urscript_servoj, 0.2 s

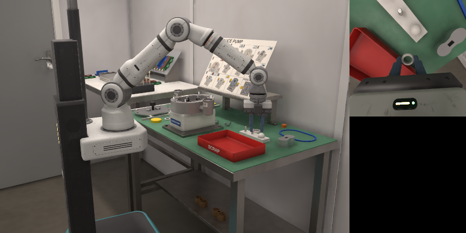R joints 37 42 84 0 54 -95, 556 -370 75, 1 0 -100, 85 -53 1, 31. Torso joints 420. Base. Camera -307 -1525 529, 38 89 -27, 92 -40 -2
servoj([0.6427, 0.7282, 1.4650, 0.0047, 0.9420, -1.6601])
rq_move(183)
set_torso([0.420])
set_base([0.000, 0.000, 0.0000])

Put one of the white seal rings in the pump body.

servoj([0.5965, 0.5850, 1.6318, 0.0067, 0.9263, -1.6155])
rq_move(201)
set_base([0.000, 0.000, -0.0001])
